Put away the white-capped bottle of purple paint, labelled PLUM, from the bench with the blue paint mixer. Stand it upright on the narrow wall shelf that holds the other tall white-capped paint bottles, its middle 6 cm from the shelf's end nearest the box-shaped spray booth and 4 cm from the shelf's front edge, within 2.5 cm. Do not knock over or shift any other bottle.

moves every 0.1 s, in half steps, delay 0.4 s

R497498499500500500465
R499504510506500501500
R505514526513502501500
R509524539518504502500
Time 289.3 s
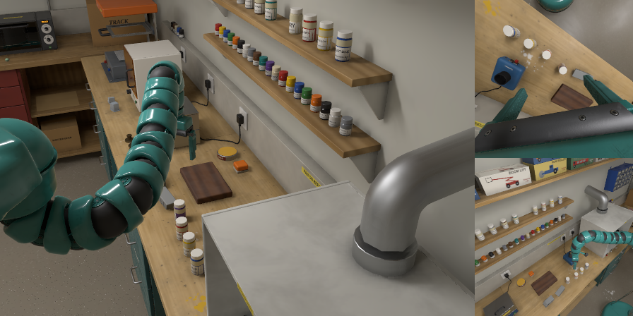C531 R451688571500600500408500540110e450631517

R510528548521506503500
R508530549523506502500
R506528546523506499500
R503526538521506499500e460622523
R505528537519508497500e450610523
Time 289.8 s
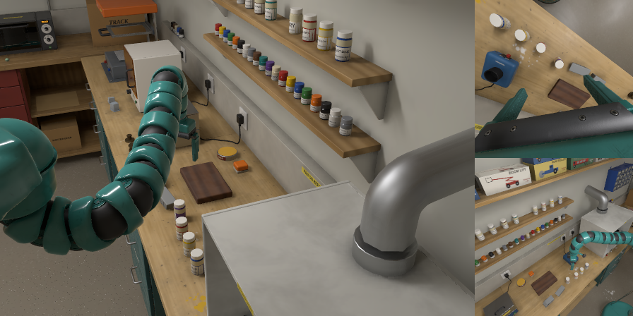C531 R453692578498600509409495542110e451633517

R506536539519512497500e452592522
R506538539518512495500e447580521
R503536534517512494500e441570519
R501536531518514491500e437564517
R495538529518516488500e422564515
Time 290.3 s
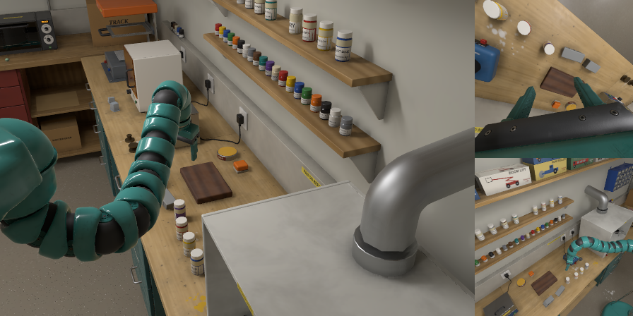C531 R455700590500596528412487545075e444656521

R491540527518520484500e400568519
R487542520517522479500e388570518
R484544508514526477500e382570513
R482542498512528475500e383572507
R477540491511528473500e387574499
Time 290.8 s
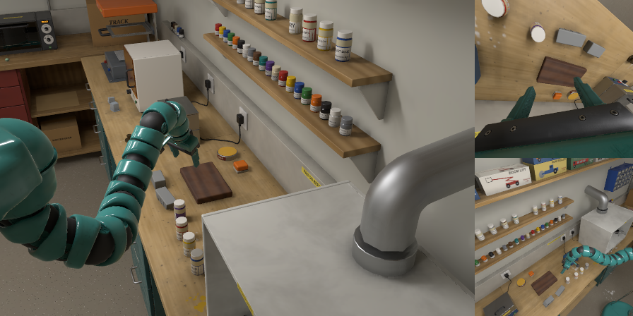C531 R456710598512590542418485555075e425673526

R475536488510526472500
R474532481510526472500
R470528479513526472500
R471528474513528472500
R469528470511526473500e437576469
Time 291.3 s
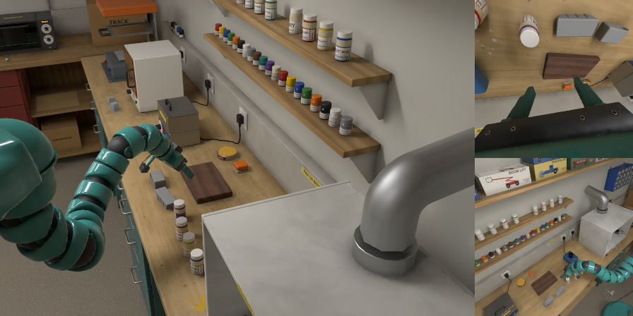C531 R452721597537581545429493571075e401688527

R468528469511526473500e448576465
R467528467511524473500
R469526468511522476500
R473522470510518479500
R479516475508514483500
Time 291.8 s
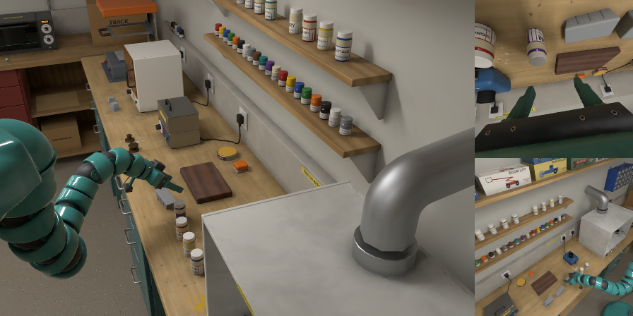C531 R445731589567563539450500586075e377709518

R486512483505510490500
R493504490
R497498495501502497500
hold
R497498499
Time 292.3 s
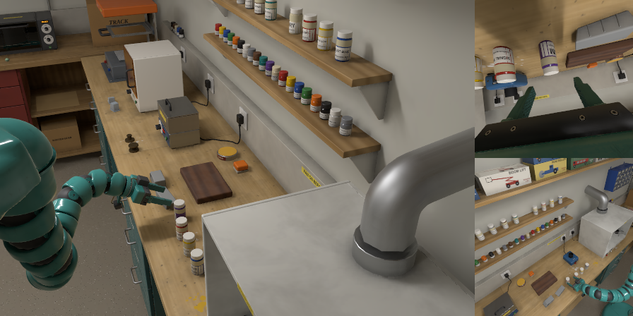C531 R439736583581548533463500593075e370720511

R507506503500500500484
R523524509
R540540514
R553552518
R554554520
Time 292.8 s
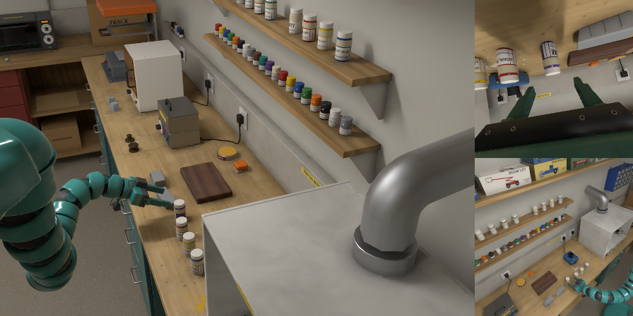C531 R439736582583547532464500593075e370722511

R544544517501498502500
R529532512
R519520507
R508508505
R501500502
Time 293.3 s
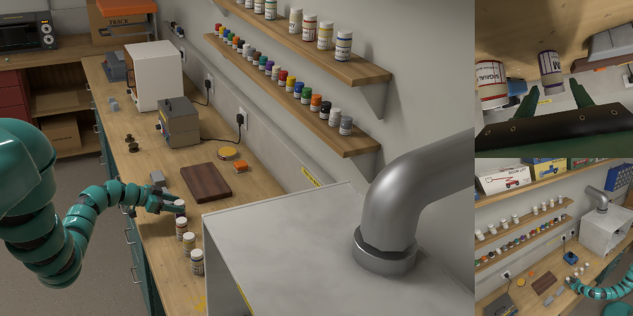C531 R452749587583547531464500593059e382727514

hold
R498498501500498500476
hold
R497498499500500500500
hold
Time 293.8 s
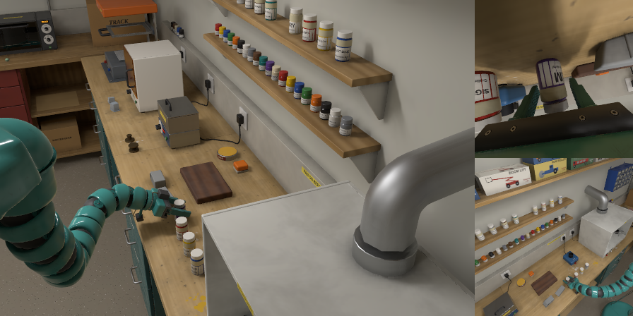C531 R455753588582547532464500593059e385727515

hold
hold
hold
hold
hold
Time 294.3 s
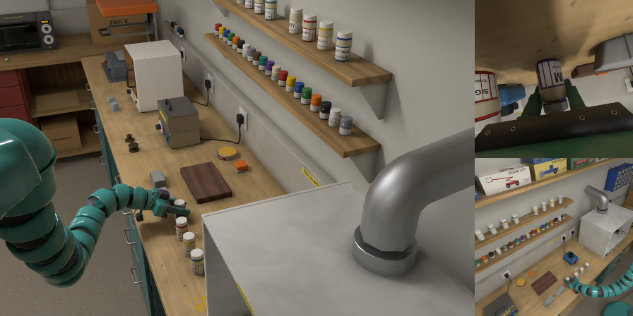C531 R455753588582547532464500593039e385727515

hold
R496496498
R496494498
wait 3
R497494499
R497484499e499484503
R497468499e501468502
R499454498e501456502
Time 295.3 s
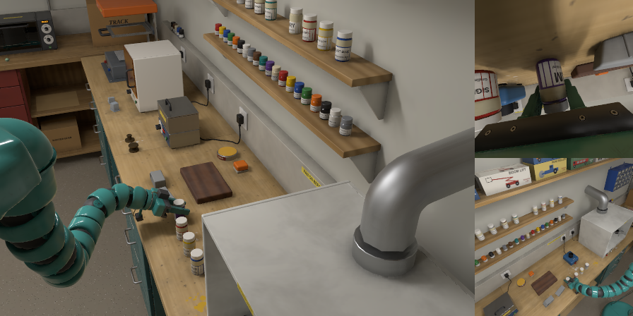C531 R454752588582547532464500593039e385727515

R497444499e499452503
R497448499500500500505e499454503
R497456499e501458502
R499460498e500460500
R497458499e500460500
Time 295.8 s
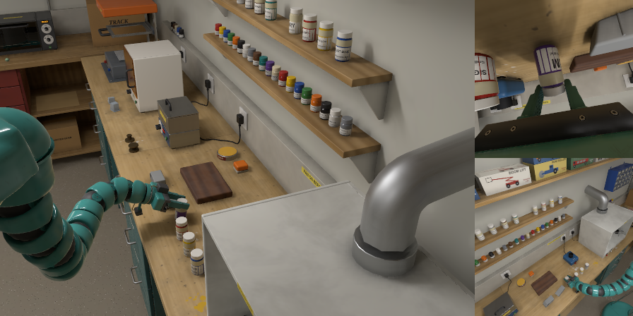C531 R455743588582547532464500593040e384719515

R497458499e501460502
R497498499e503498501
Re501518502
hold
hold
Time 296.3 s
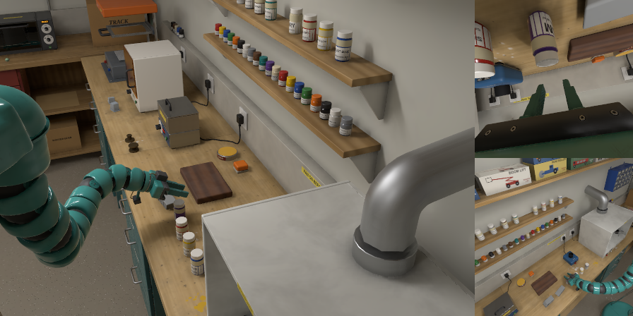C531 R454733588582547532464500593035e384710515

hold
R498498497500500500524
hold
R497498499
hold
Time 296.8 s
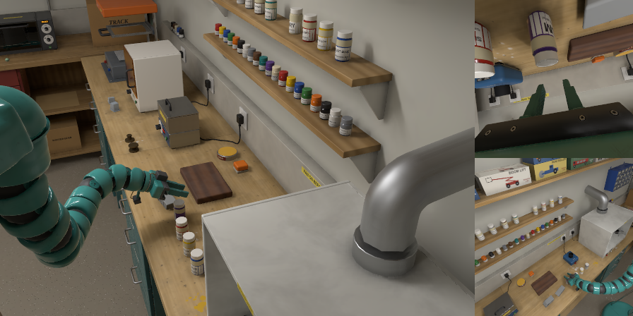C531 R454734588582547532464500593035e384710515

hold
R499510498
R499530498
R497548499
R496560498
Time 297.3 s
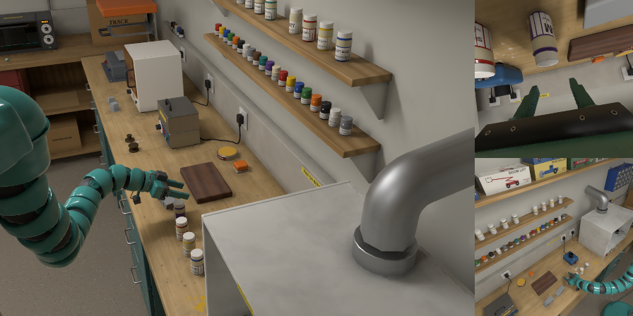C531 R454734588582547532464500593059e384710515

R496560498
R496548498
R498532497
R498520497
R497508499
